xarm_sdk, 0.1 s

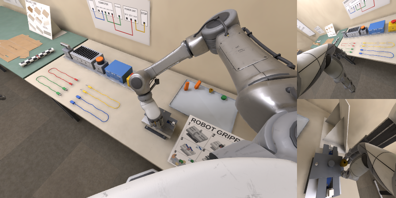R 392 -140 136, 0 -1 -100, -98 -20 0, 35, tips 15 27 134, 27 80 136, 7 76 135, -11 44 71. L 472 398 373, 0 0 -100, -100 0 0, 104, tips 9 10 133, 25 -112 135, 6 -113 135, -11 -113 131. Base. Camera 124 -22 729, 56 -18 -81, -30 -95 0
right.set_servo_cartesian([391.6, -140.2, 136.2, 179.8, -0.3, -78.5])
right.set_gripper_position(285)
right.move_thumb(14.7, 27.2, 134.1)
right.move_index(27.3, 80.0, 136.2)
right.move_middle(7.0, 76.5, 135.5)
right.move_ring(-10.9, 43.8, 71.0)
left.set_servo_cartesian([472.5, 398.3, 372.5, 179.8, 0.1, -90.0])
left.set_gripper_position(850)
left.move_thumb(8.8, 9.9, 133.1)
left.move_index(24.9, -112.4, 134.9)
left.move_middle(6.5, -112.6, 135.3)
left.move_ring(-11.3, -113.2, 131.3)
base.move(0.0, 0.0, 0.0)

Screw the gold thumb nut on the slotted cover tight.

right.set_servo_cartesian([381.2, -134.3, 136.3, 180.0, -0.2, -78.7])
right.set_gripper_position(247)
right.move_thumb(14.7, 27.1, 134.1)
right.move_index(25.7, 73.8, 135.0)
right.move_middle(6.2, 72.7, 135.3)
right.move_ring(-10.9, 44.0, 71.1)
left.set_servo_cartesian([473.0, 400.0, 371.9, 179.8, 0.0, -90.0])
base.move(0.1, 0.2, 0.0)
